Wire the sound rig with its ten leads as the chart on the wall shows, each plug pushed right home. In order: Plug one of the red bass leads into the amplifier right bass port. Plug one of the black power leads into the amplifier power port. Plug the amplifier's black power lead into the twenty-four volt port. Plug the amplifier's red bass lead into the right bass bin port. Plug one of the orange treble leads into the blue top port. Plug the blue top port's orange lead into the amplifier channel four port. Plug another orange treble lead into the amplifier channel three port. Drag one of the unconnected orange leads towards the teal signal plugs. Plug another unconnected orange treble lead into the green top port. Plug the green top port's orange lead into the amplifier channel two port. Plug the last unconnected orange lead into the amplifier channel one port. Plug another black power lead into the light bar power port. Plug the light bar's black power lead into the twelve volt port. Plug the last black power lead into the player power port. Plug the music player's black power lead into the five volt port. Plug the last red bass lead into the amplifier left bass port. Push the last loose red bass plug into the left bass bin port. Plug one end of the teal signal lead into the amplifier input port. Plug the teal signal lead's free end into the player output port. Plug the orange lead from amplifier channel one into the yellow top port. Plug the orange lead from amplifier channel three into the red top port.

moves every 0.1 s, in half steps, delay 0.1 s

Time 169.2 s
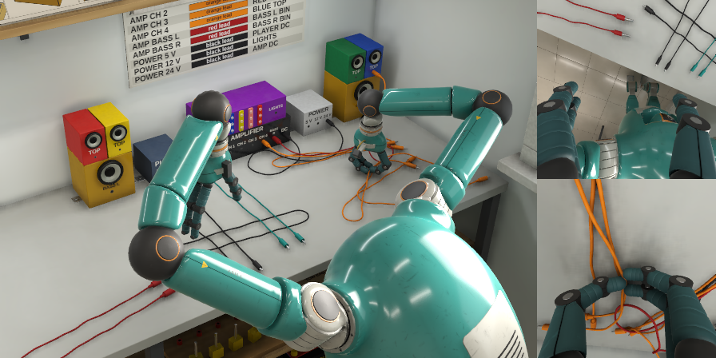C534 R574806717508598516414499551000t500492630i512503631m488503631e639737680 L476743582500600500559500581126t500575645i512426647m488426647e456718518

hold
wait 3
R500496500
R501480504500500502500
R502462508503500505500
R503442512504500509500
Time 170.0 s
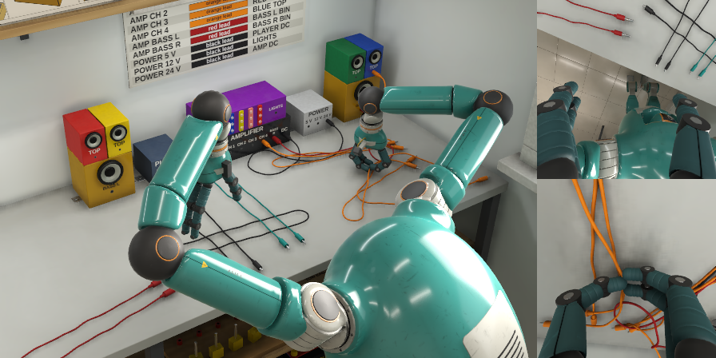C534 R574803717507598516414498551000t500492630i512503631m488503631e639736680 L476743582500600500559500581126t500575645i512426647m488426647e456718518

R503430514506500511500
R504426518506500511500
R506426519506500511500
R507426521506500511500
R509428523509500512500e510504492
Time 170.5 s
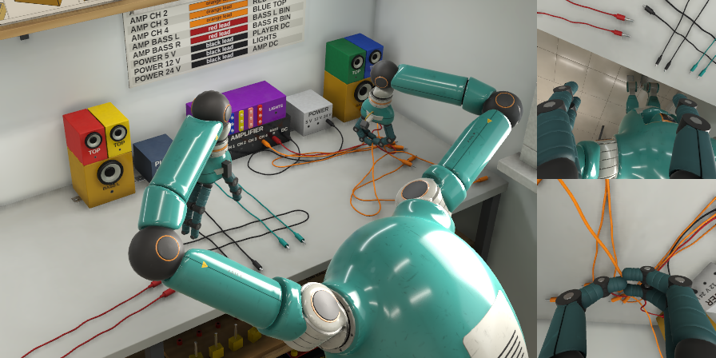C534 R575784722497598522415486550000t500492630i512503631m488503631e643735675 L476743582500600500559500581126t500575645i512426647m488426647e456718518

R509428525509500512500
R509428525509500512500
R507428525507500513500
R507430525507500513500
R507440521506498511500
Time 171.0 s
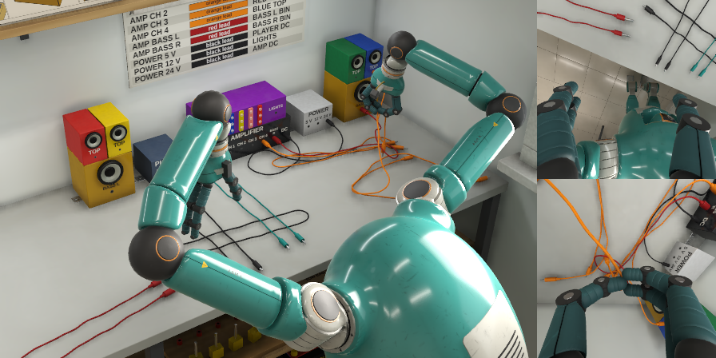C534 R577764729485595528417472549000t500492630i512503631m488503631e645735673 L476743582500600500559500581126t500575645i512426647m488426647e456718518

R505450515506500509500
R505466511506500507500
R502482508
R501492504
hold
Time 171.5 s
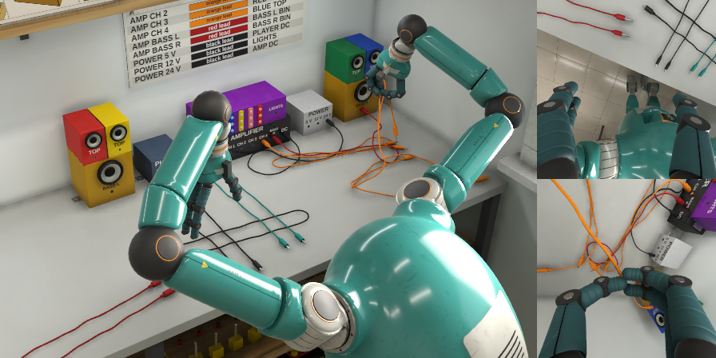C534 R578754732479592532419465547000t500492630i512503631m488503631e644735674 L476743582500600500559500581126t500575645i512426647m488426647e456718518

R500500500
hold
hold
hold
hold
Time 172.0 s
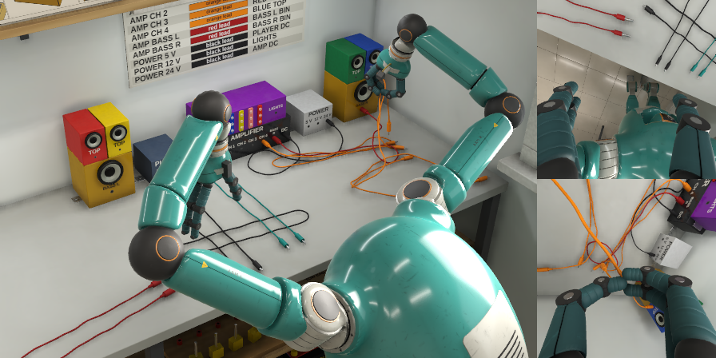C534 R578754732479592532419466547000t500492630i512503631m488503631e644735674 L476743582500600500559500581126t500575645i512426647m488426647e456718518

hold
hold
hold
hold
hold
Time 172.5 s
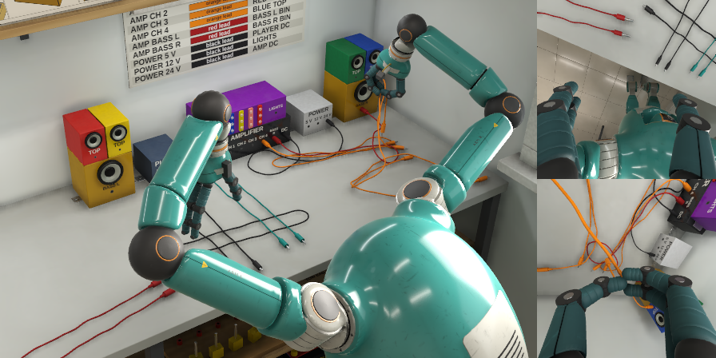C534 R578754732480592532419466547000t500492630i512503631m488503631e644735674 L476743582500600500559500581126t500575645i512426647m488426647e456718518

hold
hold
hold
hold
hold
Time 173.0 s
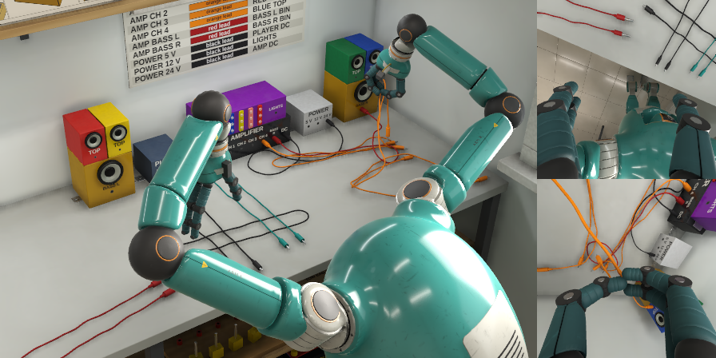C534 R578754732479592532419466547000t500492630i512503631m488503631e644735674 L476743582500600500559500581126t500575645i512426647m488426647e456718518

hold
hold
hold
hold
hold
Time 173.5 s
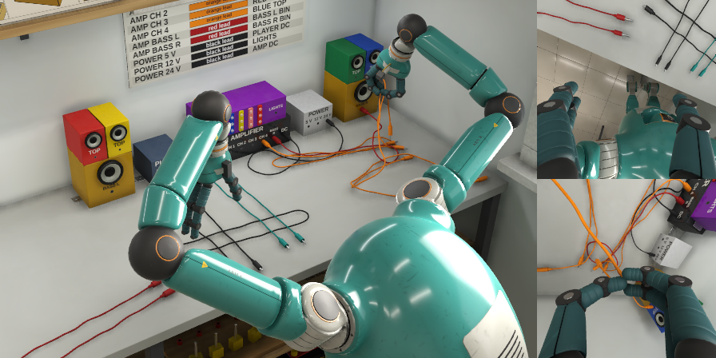C534 R578754732479592532419466547000t500492630i512503631m488503631e644735674 L476743582500600500559500581126t500575645i512426647m488426647e456718518

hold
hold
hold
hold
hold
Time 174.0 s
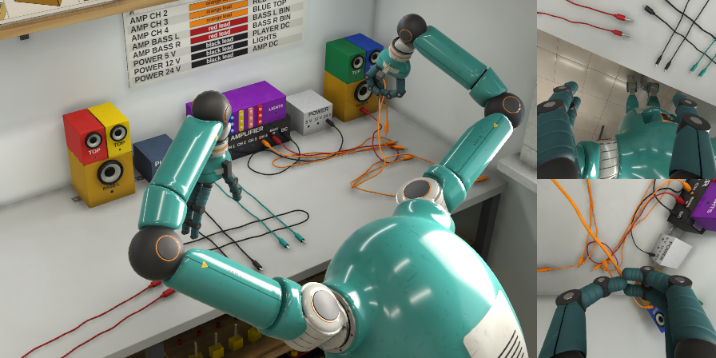C534 R578754732479592532419466547000t500492630i512503631m488503631e644735674 L476743582500600500559500581126t500575645i512426647m488426647e456718518

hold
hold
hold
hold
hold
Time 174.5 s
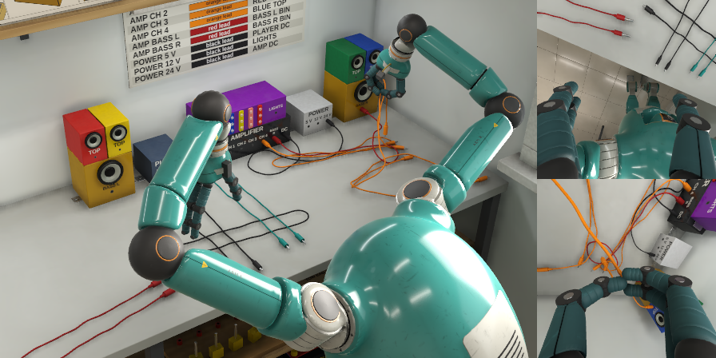C534 R578754732479592532419466547000t500492630i512503631m488503631e644735674 L476743582500600500559500581126t500575645i512426647m488426647e456718518

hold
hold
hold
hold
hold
